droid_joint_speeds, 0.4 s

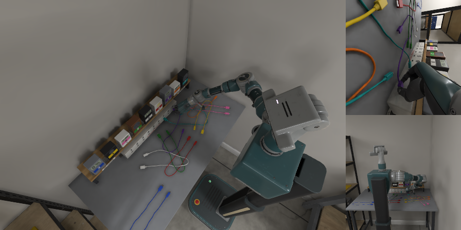R joints 65 51 -106 72 -6 21 12, 618 -221 37, 72 5 -69, -10 99 -4, 4, tips 16 34 124, 16 60 125, 7 45 63, -10 43 56, -22 42 51. Torso joints 810. Base. Camera 175 398 1119, 33 -44 -83, -79 -61 0

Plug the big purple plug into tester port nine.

[0.04, -0.02, -0.04, -0.02, -0.05, 0.00, 0.03, 1.00, 0.000, 0.000, 0.000, 0.000, 0.000, 0.000, 0.000, 0.000, 0.000, 0.000, 0.000, 0.000, 0.000, 0.000, 0.000, 0.000, 0.000, 0.000, 0.000]
